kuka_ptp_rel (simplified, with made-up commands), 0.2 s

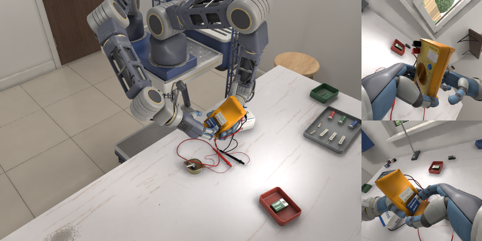R joints -45 74 37 53 19 59 -9, 359 490 146, -87 -16 -47, 4 92 -40, 56, tips 13 5 104, 20 73 105, 5 73 106, -9 34 55. L joints 90 63 -15 129 -75 -98 98, 324 502 126, 98 -21 5, -21 -94 28, 66, tips 13 -2 104, 17 -83 105, 2 -79 106, -11 -78 103. Torso joints 527. Camera 914 975 791, -51 -56 -66, -73 68 -1

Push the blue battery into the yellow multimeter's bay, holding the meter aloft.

R: PTP_REL {A1 -0.22, A2 0.12, A3 0.06, A4 0.44, A5 0.06, A6 -0.68, A7 -0.09}
R: GRIP(56.1)
R: SET_middle({middle_x 0.0, middle_y 1.2, middle_z -1.1})
L: GRIP(51.3)
